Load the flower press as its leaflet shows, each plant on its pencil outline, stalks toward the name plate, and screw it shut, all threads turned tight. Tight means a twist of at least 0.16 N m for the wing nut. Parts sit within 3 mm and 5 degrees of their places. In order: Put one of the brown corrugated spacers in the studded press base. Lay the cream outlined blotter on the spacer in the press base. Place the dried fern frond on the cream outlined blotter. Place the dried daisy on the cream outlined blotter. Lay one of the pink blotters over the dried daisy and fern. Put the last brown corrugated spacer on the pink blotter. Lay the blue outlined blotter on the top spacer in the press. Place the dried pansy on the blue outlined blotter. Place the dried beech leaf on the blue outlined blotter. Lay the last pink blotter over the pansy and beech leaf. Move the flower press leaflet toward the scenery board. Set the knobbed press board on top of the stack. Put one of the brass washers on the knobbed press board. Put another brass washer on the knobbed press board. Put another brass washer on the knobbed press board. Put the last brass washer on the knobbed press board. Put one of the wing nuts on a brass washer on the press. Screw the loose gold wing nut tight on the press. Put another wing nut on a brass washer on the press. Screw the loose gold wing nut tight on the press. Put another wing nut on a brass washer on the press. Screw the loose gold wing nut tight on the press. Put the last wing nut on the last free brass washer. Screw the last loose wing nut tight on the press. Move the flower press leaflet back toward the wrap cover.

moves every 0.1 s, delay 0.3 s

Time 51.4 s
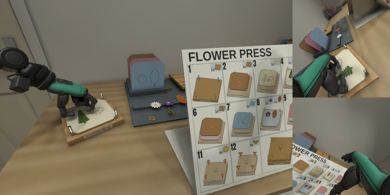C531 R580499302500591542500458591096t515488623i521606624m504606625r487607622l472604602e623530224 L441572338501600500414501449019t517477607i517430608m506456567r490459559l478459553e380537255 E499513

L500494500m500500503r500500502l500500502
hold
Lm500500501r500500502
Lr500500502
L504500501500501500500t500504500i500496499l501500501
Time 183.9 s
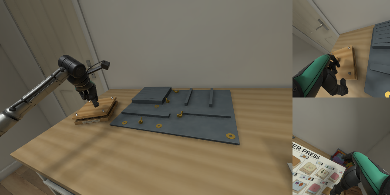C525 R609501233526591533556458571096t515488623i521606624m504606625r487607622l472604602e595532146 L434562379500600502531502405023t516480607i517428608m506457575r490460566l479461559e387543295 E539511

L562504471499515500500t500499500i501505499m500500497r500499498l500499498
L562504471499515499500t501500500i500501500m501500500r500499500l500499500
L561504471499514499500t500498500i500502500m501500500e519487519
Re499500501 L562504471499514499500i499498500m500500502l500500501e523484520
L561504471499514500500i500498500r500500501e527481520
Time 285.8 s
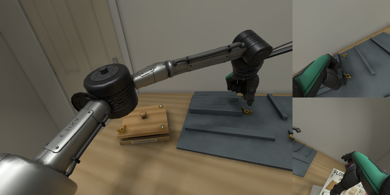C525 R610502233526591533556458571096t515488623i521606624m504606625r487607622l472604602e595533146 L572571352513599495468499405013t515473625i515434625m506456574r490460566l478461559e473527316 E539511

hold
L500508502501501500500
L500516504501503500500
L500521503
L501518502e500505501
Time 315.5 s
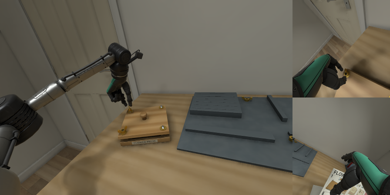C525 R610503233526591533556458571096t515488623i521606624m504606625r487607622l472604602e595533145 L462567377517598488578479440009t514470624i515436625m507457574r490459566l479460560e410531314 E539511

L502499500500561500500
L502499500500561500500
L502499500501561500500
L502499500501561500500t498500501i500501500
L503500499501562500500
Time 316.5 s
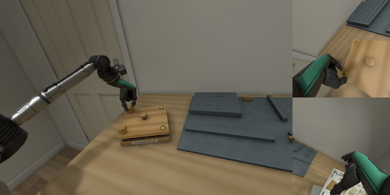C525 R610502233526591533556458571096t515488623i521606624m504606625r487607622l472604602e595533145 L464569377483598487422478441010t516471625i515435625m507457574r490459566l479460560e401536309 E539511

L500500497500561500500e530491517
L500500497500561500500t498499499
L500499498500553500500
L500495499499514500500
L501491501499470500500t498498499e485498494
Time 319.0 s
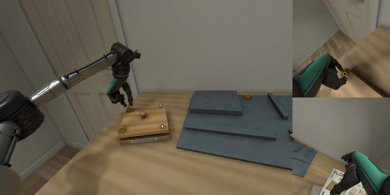C525 R609501233526591533556458571096t515488623i521606624m504606625r487607622l472604602e595533146 L462567376519598490586479453010t515471624i515436626m507457574r490459566l479460560e411529314 E539511

hold
L500500500500513500500
L501500501500536501500e484504491
L501499502500554501500
L501499502500562500500
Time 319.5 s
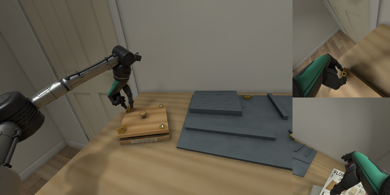C525 R609501233526591533556458571096t515488623i521606624m504606625r487607622l472604602e595533146 L462568376519598490585479452010t515471624i515436626m507457574r490459566l479460560e411530313 E539511

L502499501501563500500t499499500
L502499500501563500500t498499500
L503499500501563500500
L503499500500564499500t497499500
L502499499500564499500i500501499e499500500
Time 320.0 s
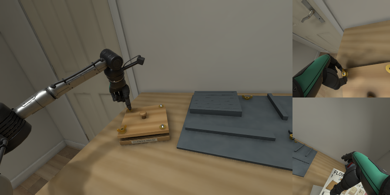C525 R610501233526591533556458571096t515488623i521606624m504606625r487607622l472604602e595533146 L463568377502598479511479403011t517472624i515435626m507457574r490459566l479460560e401535308 E539511

L502499498500563499500t497498500
Re498499499 L502499498501563499500e511492508
L502500497500564499500i500501500
L501499498500563499500
L501500497500563500500
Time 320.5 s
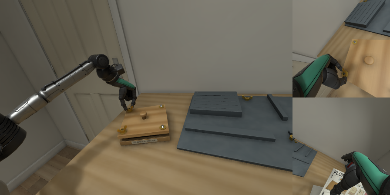C525 R610502233526591533556458571096t515488623i521606624m504606625r487607622l472604602e595533146 L463569377482598488420478445010t515471625i515435625m507456574r490459566l479460560e402535309 E539511

L501500497500563500500e532491517
L500500497500564500500t499499499i500501500
L500497498500538500500
L501493500499492500500
L501489502499454500500
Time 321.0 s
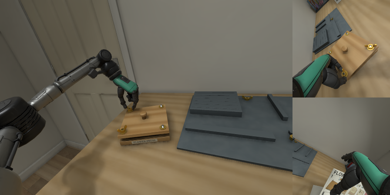C525 R610502233526591533556458571096t515488623i521606624m504606625r487607622l472604602e595533146 L463569376482598510413479545010t514471625i515436625m507457574r490459566l479460560e415531316 E539511

L500488502499439500500e471502485
Re500500500 L499489502500436500500t501500500e469503483
L499491502500436499500i500499500e472504483
L499496502500436499500
L499497503500437499500
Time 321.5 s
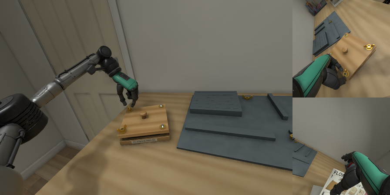C525 R610502233526591533556458571096t515488623i521606624m504606625r487607622l472604602e595533145 L464565377479598502403479511009t514470624i515436625m507457574r490459566l479460560e408532312 E539511

L498499502500437500500
L497499501500437500500
L497499500500437500500
L497500500500437500500e508492503
L498500500500437500500
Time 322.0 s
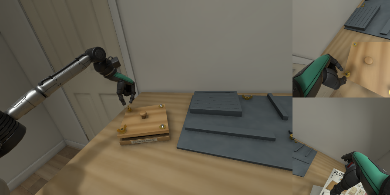C525 R610501233526591533556458571096t515488623i521606624m504606625r487607622l472604602e595533146 L463563377488598482446479419009t515470624i515435625m507457574r490459566l479460560e400534307 E539511

L497500499500437500500
L498501498499437500500
L498503497499436500500e527486514
L499508498499449501500
L499516498499473501500
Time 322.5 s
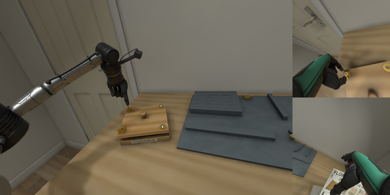C525 R610501233526591533556458571096t515488623i521606624m504606625r487607622l472604602e595533146 L462563377511598482546479414009t515470624i515435625m507457574r490459566l479460560e406530311 E539511

L500517500499505501500
L500510501499535501500
L501502502500555501500
L501499501500562500500
L502499501500564500500t499500500
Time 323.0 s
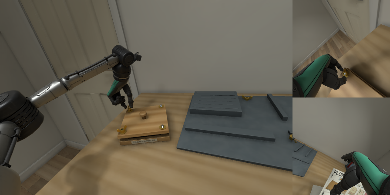C525 R610502233526591533556458571096t515488623i521606624m504606625r487607622l472604602e595533146 L462569377517598488580479443009t515470624i515435625m507457574r490459566l479460560e409530313 E539511

L502499500500564500500t498500500i500501500
L502499500501564500500
L502499499501563500500
Re499500500 L502500499501563500500t497500500e499498499
L502499498500564499500
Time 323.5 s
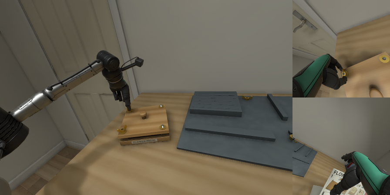C525 R610502233526591533556458571096t515488623i521606624m504606625r487607622l472604602e595533146 L463569377497598478490478403010t516471624i515435625m507457574r490459566l479460560e400536307 E539511

L502499498500564499500i500502500
L502500497500564499500
L501500497500564499500e524492516
L501500497500564500500
L500500497500563500500t498500500e533490518
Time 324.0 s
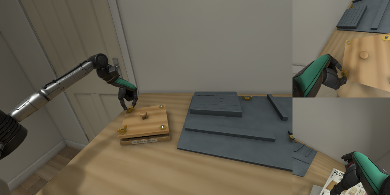C525 R610502233526591533556458571096t515488623i521606624m504606625r487607622l472604602e595533146 L463569377480598492410478463010t515471624i515435626m507457574r490459566l479460560e403534310 E539511

L499500497500563500500t498499500
L500499498500550500500
L500500499499528500500
L500500499
Li500499500
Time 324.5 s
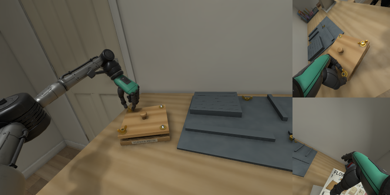C525 R610502233526591533556458571096t515488623i521606624m504606625r487607622l472604602e595533146 L463569376484598514425479563010t515471625i515436626m507457574r490459566l479460560e418531317 E539511

hold
Lt499498500
hold
L501497500500487500500
L502493502500465500500t499497499e481498492
L501489502500448500500e472500487
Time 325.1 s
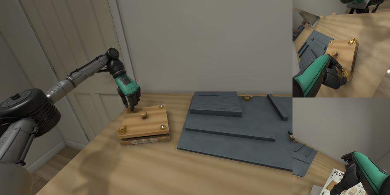C525 R610502233526591533556458571096t515488623i521606624m504606625r487607622l472604602e595533146 L463569376486598515434480573011t514472625i515436626m507457574r490459566l479460560e420531318 E539511

L500487502500441500500e470501483
L499489502500439499500t501501500
L499492503500439499500
L498495503500439499500
L498497502500439499500
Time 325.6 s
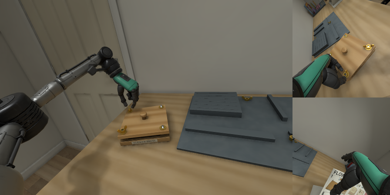C525 R610502233526591533556458571096t515488623i521606624m504606625r487607622l472604602e595533146 L464565377479598502403479513008t514469624i515436626m507457574r490459566l479460560e408531312 E539511

L498499502500439500500
L498500502500440500500
L498500501500440500500e500498499
L497500500500439500500
L497500499500439500500
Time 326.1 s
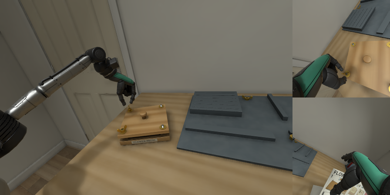C525 R610502233526591533556458571096t515488623i521606624m504606625r487607622l472604602e595533146 L463563377487598483440479423009t515470624i515436626m507457574r490459566l479460560e400534307 E539511

L497501499500439500500e516488509
L498501499499439500500
L498502498499439500500
L498509498499452501500e522491511
L500515499499474501500
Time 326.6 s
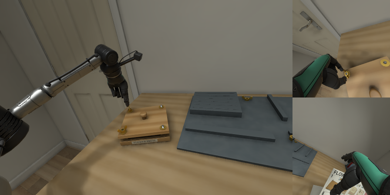C525 R610502233526591533556458571096t515488623i521606624m504606625r487607622l472604602e595533145 L463564377509598481537479409009t515470624i515436626m507457574r490459566l479460560e405531310 E539511

L500516500499503501500
L501509501499531500500
L500502501500549500500
L501499500500556500500
L502499500503557501500t499500500
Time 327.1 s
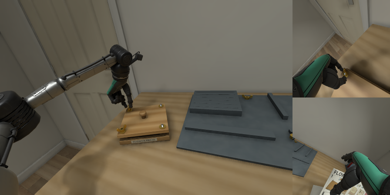C525 R609501233526591533556458571096t515488623i521606624m504606625r487607622l472604602e595532146 L462568377515598486573479434009t515470624i515436626m507457574r490459566l479460560e407530311 E539511

L502500499506557501500t498500500
L501499498509556499500
L500499498510556497500t498500500
L500500498511539496500
L499503498510507495500t497500500i500501499
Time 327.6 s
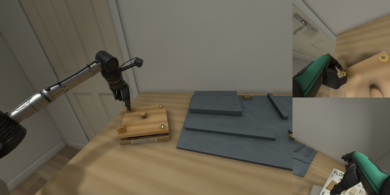C525 R610501233526591533556458571096t515488623i521606624m504606625r487607622l472604602e595533146 L463569377498599483489483402010t516471625i515435626m507457574r490459566l479460560e397537305 E539511

L499505498508488496500
L499503499504489497500
L500501500501496499500
hold
Li500499501
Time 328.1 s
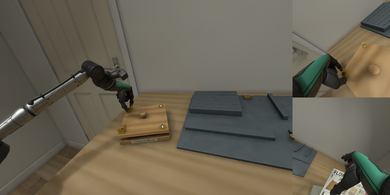C525 R610501233526591533556458571096t515488623i521606624m504606625r487607622l472604602e595533146 L463570377500600500459500409010t514471625i515436625m507456574r490459566l479460560e391541300 E539511

hold
Lt500499499
Lt501499500i500505500
Li500506500
L499499500t501500500i501506500
Lt500499500
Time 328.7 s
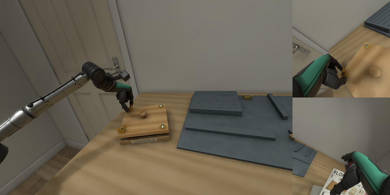C525 R610501233526591533556458571096t515488623i521606624m504606625r487607622l472604602e595533146 L463570377500600500461500408010t514471624i515436626m507457574r490459566l479460560e391541300 E539511

Lt501485496i502514495m500500499r500500499l500500499
L500500500t502475491i504524489m500500497r500500497l500500497
Lt502472488i505528486
Lt502476490i505525488m500500497r500500497l501500497
L500500499500510500500t502479492i503523489m500500497r500500497l501499498
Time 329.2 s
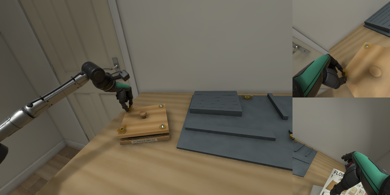C525 R610501233526591533556458571096t515488623i521606624m504606625r487607622l472604602e595533146 L463570377500600500461500408003t516467624i516442625m507456573r490459565l479460559e391541299 E539511

L500501500500527501500t502480492m500500497l501499498
L500502500500540501500t502482492i504519490m500500497r500500497l500500498
L500502499500546500500t501481492i504520490m500500497l500500498
L500502499500544500500t500480491i505521489m500500497r499500497l500500498
L501502499500538500500t498480490i504522488m500500497r499499498l500499498
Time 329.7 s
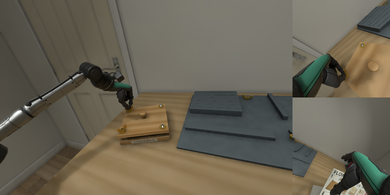C525 R610501233526591533556458571096t515488623i521606624m504606625r487607622l472604602e595533146 L463569377499600500435500424000t519461622i517447623m507456568r491459561l479460555e391541300 E539511

L501503498500533500500t497479490i505523487m500499498
L501503498499532500500t497478489i505524486
L502503497499532500500t496478488i505525485r500499499
L502503497499532501500t496477488i506526485
L502503496499526501500t495476487i506526484m500500499r500499499l500500499e516492513
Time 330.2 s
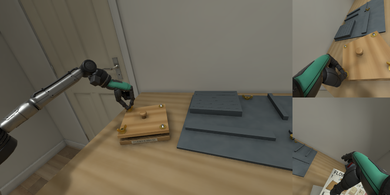C525 R610501233526591533556458571096t515488623i521606624m504606625r487607622l472604602e595533146 L463569377500600501403501476000t524459622i517447624m507455565r490459558l478459553e397538305 E539511

Lt495475486i506527483e510494507
L500503496499506500500
Lt493474486i506528482r500499499
Lt493473485i506529481m500500499
L500503497500498501500t495474487i506529482
